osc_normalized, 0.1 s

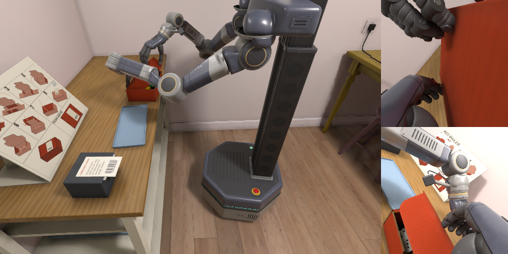R 523 -40 908, 16 19 -97, 65 72 25, 63, tips 15 7 124, 21 85 126, 4 86 125, -13 86 121, -27 89 109. L 654 -19 810, 19 -24 -95, -7 96 -26, 88, tips 15 5 124, 21 -98 125, 4 -98 125, -13 -98 122, -28 -99 105. Base. Camera 177 931 1310, 13 -77 -63, -99 -15 -2

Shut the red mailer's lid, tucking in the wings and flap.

[0.006, 0.005, -0.024, 0.065, -0.044, 0.075, -0.28, 0.000, 0.000, 0.000, 0.000, 0.000, 0.000, 0.000, 0.000, 0.000, 0.000, 0.000, 0.000, 0.000, 0.000, 0.000, 0.000, 0.000, 0.000, 0.000, 0.000, 0.000, -0.83, 0.000, 0.000, 0.000, 0.000, 0.000, 0.000, 0.000, 0.000, 0.000, 0.000, 0.000, 0.000, 0.000, 0.000, 0.000, 0.000, 0.000, 0.000]
